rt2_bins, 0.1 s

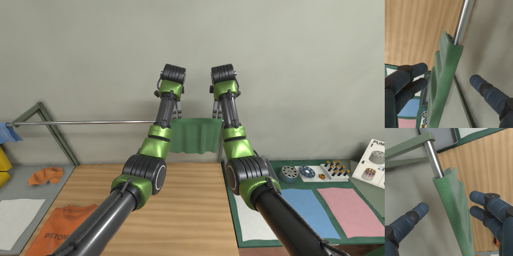R 816 -120 1419, 14 0 -99, -97 19 -14, 56, tips 0 -37 145, 12 36 146, -12 36 147. L 815 79 1418, 14 0 -99, 97 18 14, 58, tips 0 38 145, 12 -37 147, -12 -37 147. Base. Head 0 38. Camera 124 0 1860, 79 0 -62, 0 -100 0

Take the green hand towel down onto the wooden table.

0 130 129 125 128 128 128 151 128 129 128 128 127 128 128 127 128 129 128 125 128 128 128 151 128 127 128 128 129 128 128 129 128 128 128 128 128 128
